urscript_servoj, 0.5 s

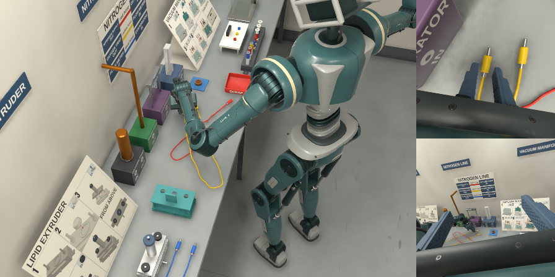R joints -2 74 77 118 -45 76 -5, 262 -333 658, 64 76 -7, 76 -64 3, 110. L joints 18 45 -30 94 51 -70 -7, 475 298 29, 27 -17 -95, -51 -86 1, 24. Torso joints 479. Base. Camera -687 1049 1497, 51 -39 -77, -61 -79 -1
servoj([-0.0401, 1.2838, 1.3362, 2.0522, -0.7907, 1.3257, -0.0848]) # right
rq_move(0) # right
servoj([0.3217, 0.7869, -0.5270, 1.6417, 0.8817, -1.2278, -0.1308]) # left
rq_move(200) # left
set_torso([0.479])
set_base([0.000, 0.000, 0.0000])

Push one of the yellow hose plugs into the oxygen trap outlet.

servoj([0.3281, 0.7559, -0.5436, 1.5886, 0.8632, -1.1966, -0.1495]) # left
